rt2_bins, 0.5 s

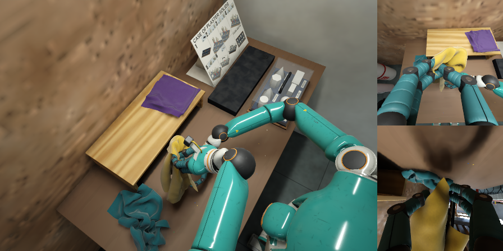R 504 -3 98, 14 83 -55, -99 6 -16, 39, tips 0 -29 146, 12 27 147, -12 27 147. L 486 42 434, 71 0 -71, -5 -100 -5, 0, tips 0 4 145, 12 -8 148, -12 2 144. Base. Camera 278 268 1121, 31 -41 -86, -83 -55 -4

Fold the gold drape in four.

0 128 128 128 128 128 128 216 128 134 128 128 121 128 128 121 128 128 128 128 128 128 128 255 128 128 128 128 128 128 128 128 128 128 128 128
